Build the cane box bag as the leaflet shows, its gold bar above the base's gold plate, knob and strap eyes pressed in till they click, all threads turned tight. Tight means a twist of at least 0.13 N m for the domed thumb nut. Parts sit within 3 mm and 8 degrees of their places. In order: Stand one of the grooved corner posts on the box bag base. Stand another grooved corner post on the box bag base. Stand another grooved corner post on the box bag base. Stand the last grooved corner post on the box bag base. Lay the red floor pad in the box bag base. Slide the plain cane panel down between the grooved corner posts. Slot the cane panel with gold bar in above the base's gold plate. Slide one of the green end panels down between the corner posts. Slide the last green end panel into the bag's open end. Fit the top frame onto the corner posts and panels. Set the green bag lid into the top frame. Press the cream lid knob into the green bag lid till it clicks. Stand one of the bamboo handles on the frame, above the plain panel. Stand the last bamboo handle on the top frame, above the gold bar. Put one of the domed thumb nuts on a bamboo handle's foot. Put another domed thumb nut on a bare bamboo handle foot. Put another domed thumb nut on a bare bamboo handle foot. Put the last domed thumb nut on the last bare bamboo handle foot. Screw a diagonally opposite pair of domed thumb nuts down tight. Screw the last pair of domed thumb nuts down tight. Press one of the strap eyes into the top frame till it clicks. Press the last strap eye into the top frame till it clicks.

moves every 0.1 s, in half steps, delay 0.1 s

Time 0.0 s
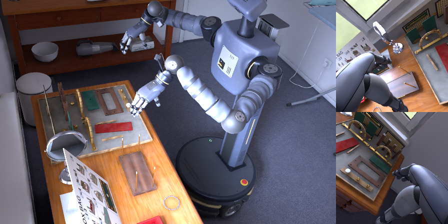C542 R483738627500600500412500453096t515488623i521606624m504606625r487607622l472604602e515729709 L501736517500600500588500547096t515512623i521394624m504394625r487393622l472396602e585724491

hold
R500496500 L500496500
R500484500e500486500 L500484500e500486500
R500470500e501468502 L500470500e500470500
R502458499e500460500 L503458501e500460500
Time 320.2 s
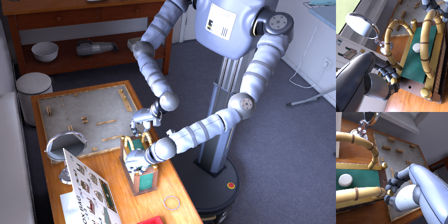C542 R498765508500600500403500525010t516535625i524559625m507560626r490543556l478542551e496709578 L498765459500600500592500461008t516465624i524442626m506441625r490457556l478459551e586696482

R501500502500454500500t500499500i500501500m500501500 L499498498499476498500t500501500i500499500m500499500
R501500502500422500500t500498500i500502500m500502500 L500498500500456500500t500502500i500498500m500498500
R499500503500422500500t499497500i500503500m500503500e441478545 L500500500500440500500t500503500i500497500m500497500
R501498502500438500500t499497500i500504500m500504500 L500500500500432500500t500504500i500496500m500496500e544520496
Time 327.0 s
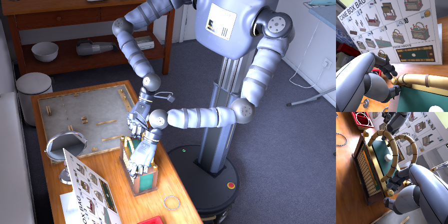C542 R498765509500600500456500410021t515529624i524565625m507565625r490540566l479539559e470695600 L498765459500600500552500585020t515470624i523436625m506435626r490460566l478461559e591710491

R500498500500498500500t500505500i500496500m500496500 L500498500502498499500t500496501i501503501m500506500
R500498500500496500500 Li500504500
Rt500505500i500496500m500495500 L500500500500498500500t500496500i500507499m500506499
Rt500505500i500496500m500495500 Lt500499500i500506500m500501500
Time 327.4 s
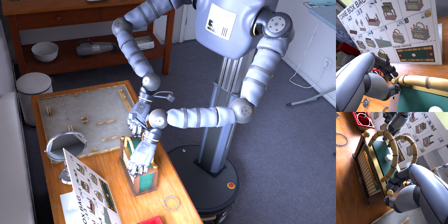C542 R497765509500600500457500410013t515533625i524561625m507562625r490540566l479539559e470695600 L497765459500600500551500586013t515468625i524440625m507440626r490460566l478461559e590709491

Rt500499500i500495500m499500500 L501500502500500500500i500505500
R500500500500508500500t500503499i499499500m499499499e500500496 L501500502500508500500t500495499i499500500m500503499
R500502500500540500500t501508497i499499499m500497498r500500499l500500499e518518481 L503502501500546500500t501490497i499502498m499505498r500500498l501500499
R502502499500572500500t501510497i499498499m500496499r500500497l500500497 L503500501500584500500t501490497i499503498m499506498r500500497l501500497
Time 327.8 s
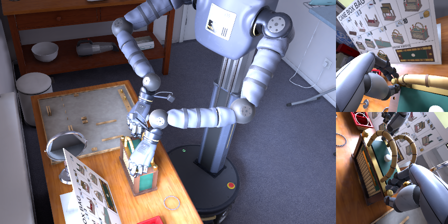C542 R497765509500600500446500416012t515534624i524560626m506561625r490540566l479539559e472696598 L497765459501600500563500578011t515466625i524441626m506440626r490460565l479461559e593709489

R502500499500578500500t501508498m500497499 L502500499501592502500i499504498
R502498499501570502500t501508498i499497499m500496499r500500497l501500497e542532460 L501500497503586501500t499492497i499505498m500506497r500500497l501500497
R500500500501562502500t502509498i499496499m500495498r500500497 L499500498503580501500t498490497i499506498r500500497
R500500500500558500500t502510497i499495498m500494497r500500497l501501498 L500498500501576502500l500500498
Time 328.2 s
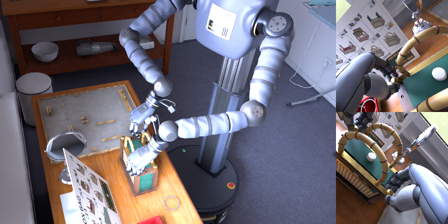C542 R498765509500600500411500455010t514535624i523560625m506561625r490540562l479539556e481704590 L498765459501600500597499524009t517465624i524441625m506442625r491460561l480461555e597702481

R500498500500554500500r500500497l500500498 L500498500501572502500r500500497l500500498
R500500500501558502500t503511497r500500497l500500498e542516460 L499498498500568500500l500500498
R500500500501576502500l500500498 L499498498500564500500r500499497l500499498
R500498500500582500500r500501498l500501498 L498498501501552502500
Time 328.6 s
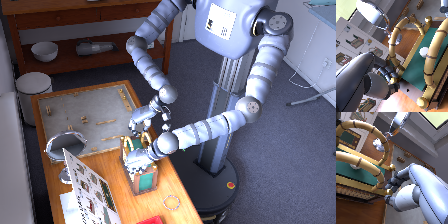C542 R498765509500600500400500502010t515535624i524559625m506560625r491540559l479540553e491708582 L498765459501600500596499473009t516465624i524441625m506441625r491460558l479461553e589698481

R501498502502550499500 L498498501501528502500
Lr499499499l500499499
Rr499501499l500501499
R501500502t501508497m499495498
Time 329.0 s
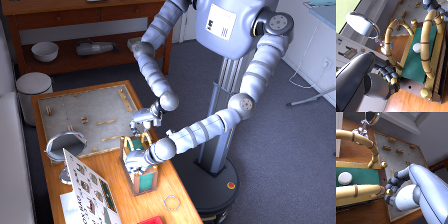C542 R498765509500600500403500524009t515536624i524560625m506560624r490541557l479541551e496710578 L498765459500600501592500461009t516465624i524441625m506442625r490459557l478459552e585696482

Rt501510496r499501499 Lt497490496r500499499l500499499
Rt501509497m500496499r500501499
Rt501506498i499496499m500497499 L502496499
hold
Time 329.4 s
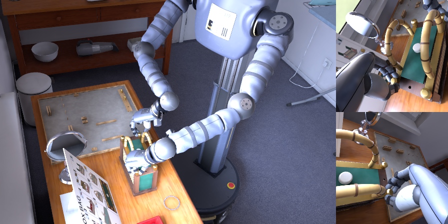C542 R498765509500600500403500524009t515536624i524560625m506560625r490542556l478542551e496710578 L498765459500600501592500461009t516465624i524441625m506441625r490458556l478458551e585696482

hold
Lt498491497m500505498r500499500
R500498500500494500500t501503500i500498500m500499500 L502496499500496500500t499496499i499502499m500502499
R500498500498458501500t500499500i500501500m500501500e465490524 L502496499500478500500t500501500i500499500m500499500r500501500
R501498502498422501500t500499500i500502500m500502500 L502498499499456498500t500502500i500498500m500498500r500501500
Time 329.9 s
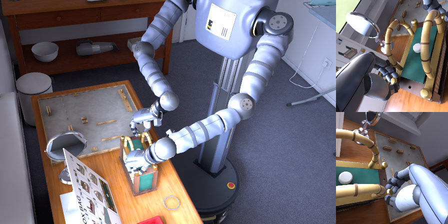C542 R498765508500600500402500518011t515534624i524560626m506560625r490542556l478542551e493709580 L498765459500600501594500465010t515466624i524441625m506441625r490457556l478458551e588697481

R500500504500422500500t500497500i500503500m500503500 L501498502499440498500t500503500i500497500m500498500e551522493
R501500502500436500500i500503500m500503500 L501500502498430501500t500503500i500497500m500498500e545528503
R502500499499444498500 L501502502500426500500
R502498499499444498500 L501500502500426500500i500499500m500499499
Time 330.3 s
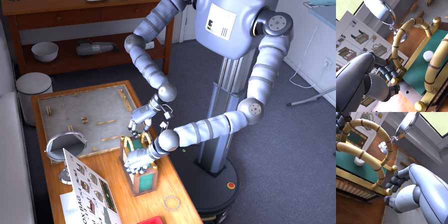C542 R498765509500600500407500464017t515532624i524564626m506563625r490542556l478542551e482705589 L498765459501600500599499510017t515469624i524437625m506437626r490458556l478458551e597702481

R498500501500442500500t500498500r500499502l500499501e458472533 L501502502500424500500r500500501l500500501
R498500501500436500500r500500503l500499503 L496500502500418500500t500501500m500499500r500500503l500502504
R498500501499424498500r500500503 L498500501500408500500r500500503
R498498501499426498500m500501500r500500503l500500503e458458535 L499500503497410499500i500499500r500500503l501501503
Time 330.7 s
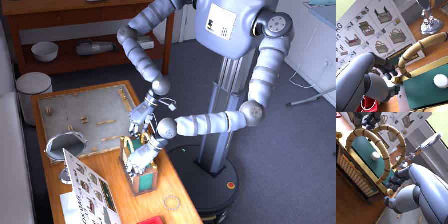C542 R498765509499600501433500426019t515530624i524564625m506564625r490542558l478541553e473698597 L498765459500600501577499564018t515470624i524436625m506436625r490458558l478460553e595709488

R501498502499456498500i500501500 L501500502497446499500t500501500m500499500r500500503l501501504
R500500500499486498500t500499500m501501500r500500502l500500503 L500502500499482498500r499499503l501501504
Rr500500502l500500502 Lr500500502
Rr500500502 L502500499r500500502l500500502
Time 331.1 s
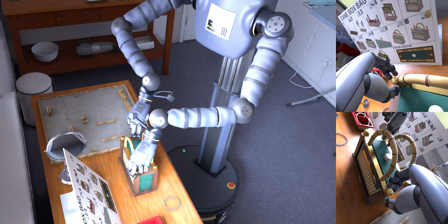C542 R497765509500600500457500410021t515529624i524565625m506565625r490542561l478541556e470694599 L498765459500600500551500586020t515471624i524435625m506435625r490458562l479461558e591710492

Rr500500502l500500501 L500498500500500500500r500500502
Rt500502500i500498500m500499500r500498504l501498503 Li499501500m501501500r500502503l500500501
Rt500505500i500495500m500496500 L499500503t500497500i499505500m501504500
R500498500500498500500i500495500r500499502 L501500502500498500500m500504500
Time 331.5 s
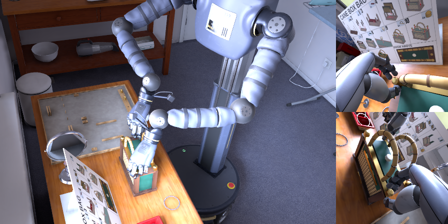C542 R497765509501600500456500410019t515530624i524564625m507564625r490540565l478539559e470694600 L498765459500600500551500586020t515471624i524436625m506436625r490459565l479461559e591710492

Rt500505500i500499500m500496500 Lt500497500i500505500m500505500
Rt500504500i500501500m500501500 Lt500497501i501500500m500505500
Rt500502500 Li500499500m500500499
R501500502500502500500t500503499i499496499m500497499r500500499 L501500502500502500500t500496500m500499500
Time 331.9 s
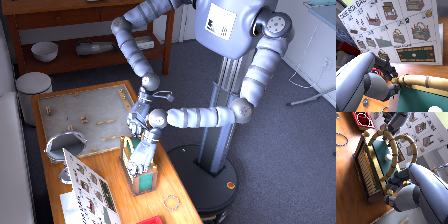C542 R497765509501600500457500410013t515535625i524562626m507563625r490540566l479539560e470694600 L498765459500600500551500586013t515467625i524439626m507440626r490460566l479461559e591710492

R500500500501530502500t501507497i499493498m499494498r500500497l500501498 L500502500500534500500t500497499i499503499m500504499
R501500497501566502500l501500497e535538470 L502502499500576500500t501494497i499506498m500507498r500499498l500500498
R502500499500578500500r500500497l501501497 L504500498500592500500t501490496i499508498m499508497r500500497l501500497
R502498499500572500500t501508498r500500497l501501497 L502500499503588501500i499506499r500500497
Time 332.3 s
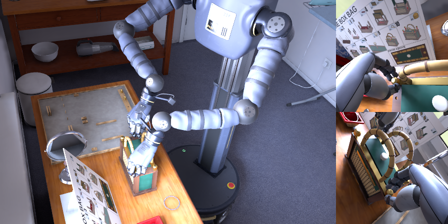C542 R497765509500600500431500427010t515535624i524560625m506561625r490540563l479539557e476701595 L498765459501600500578500563010t516465624i524440625m507441625r490459565l478461558e597707486

R502498499500566500500t501510498m500496499r500500497e542526460 L503498501503582501500t499490497r500500497l501499497
R501500502501560502500t501510497i499495499m500495498r500500497l500500498 L501498502500576500500i499506498m500505498r500500497
R501500502501554502500r500500497l500500498 L500498500500572500500r500500497l500500498
R500500500501556502500t501508497l500500498 L501498497501572502500r500500497l500500498
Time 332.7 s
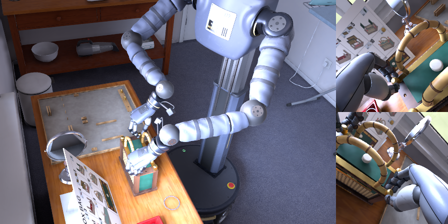C542 R498765509500600500406500467009t515536624i524560625m506561625r490540560l479540554e484706587 L498765459501600500600499508009t516465624i524441625m506442625r490460561l479460555e595700481

R500498500500572500500t501506498i499496499m500496499r500501498l500501498e550518455 L499498498501566502500
R500500500500584500500m500497499 L500498500501556502500r500499498l500499498
R501500502501560502500l500501499 L500498500501536502500
Rr499501499l500501499 L500498500500514500500t499492498i499505499m500504499r500499498
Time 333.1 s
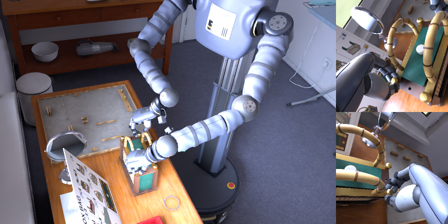C542 R498765508500600500402500520010t515535624i524560626m506560625r490541557l479541552e495710578 L498765459500600500593500464009t516465624i524441625m506442625r490459558l479460552e586697482

R502500504500504500500 Lt499493498i499504499l500499499
Rt500508498m500496499r500501499 Li499505498m500504498r499499499
R501500502t500507498m500497499 Lt499495499i499503499m500503499
Rt500503499i500498499m500499499 Lt500498500i500501500m500501500r500499500
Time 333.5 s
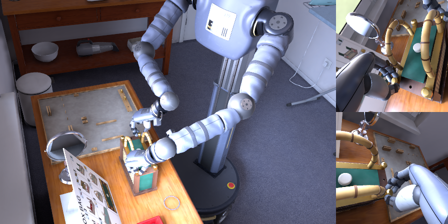C542 R498765509500600500403500525010t515535624i524560626m506560625r490542556l478542551e496710578 L498765459500600500592500461009t516466624i524440625m506442625r490458556l478459551e585697482

R501500502500494500500t500499500i500501500m500501500 L500498500500496500500t500501500i500499500m500499500r501501500l500501501
R500500500500460500500t500498500i500502500m500502500r500499500 L502498499500478500500t500502500i500498500m500498500
R500498500500424500500t500497500i500503500m500504500e443482544 L503500501499458498500t500503500i500497500m500497500
R501498502500420500500t500496500i500503500 L501500502499442498500t500504500i500496500m500496500
